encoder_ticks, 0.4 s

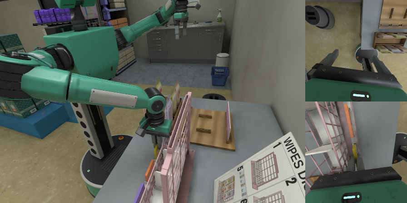R joints 104 39 -123 93 -80 66 -51, 626 -244 84, 0 0 -100, -98 -18 0, 7. L joints 121 63 -93 108 -69 108 -132, 496 350 393, 0 0 -100, 0 -100 0, 110. Torso joints 639. Base. Camera 875 -636 562, -46 72 -51, 87 49 -9
3227,2489,650,3109,1137,2794,1469,7,3421,2761,986,3272,1266,3279,546,110,639,0,0,2048

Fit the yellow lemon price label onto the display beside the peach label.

3206,2485,646,3102,1123,2776,1472,0,3421,2761,986,3272,1266,3279,546,110,639,0,0,2048
